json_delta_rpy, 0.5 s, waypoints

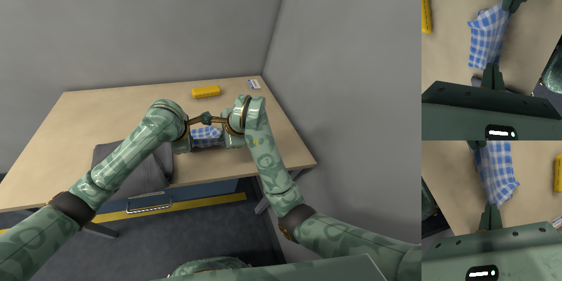R 509 -86 887, 42 17 -89, 90 5 43, 2. L 506 30 890, 44 -18 -88, -90 -5 -43, 2. Base. Head -6 52. Camera 161 -7 1318, 62 -6 -78, -10 -100 0

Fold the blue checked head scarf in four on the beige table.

{"right": {"position": {"x": -31.0, "y": -1.3, "z": -26.6}, "rotation": {"roll": -0.1, "pitch": -6.4, "yaw": -0.3}, "grip": 0.00}, "left": {"position": {"x": -31.1, "y": -1.1, "z": -27.6}, "rotation": {"roll": 0.8, "pitch": -6.0, "yaw": 0.0}, "grip": 0.00}, "base": {"forward": 0.0, "left": -0.1, "turn_left": 0.0}}
